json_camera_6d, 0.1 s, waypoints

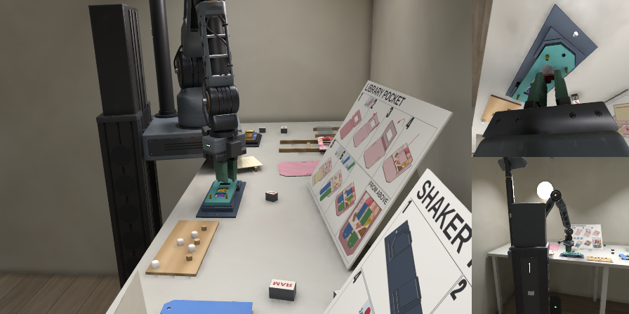R -24 45 1084, 5 96 28, 78 -21 59, 16. Base. Camera 401, -5 -96 -28
{"arm": {"position": [-0.024, 0.045, 1.084], "rotation": [-0.627, -0.189, 0.756, 0.777, -0.212, 0.592], "gripper": 0.016}, "base": [0.000, 0.000, 0.000]}

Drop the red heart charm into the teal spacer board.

{"arm": {"position": [-0.024, 0.054, 1.087], "rotation": [-0.633, -0.187, 0.751, 0.773, -0.214, 0.598], "gripper": 0.014}, "base": [0.000, 0.000, 0.000]}
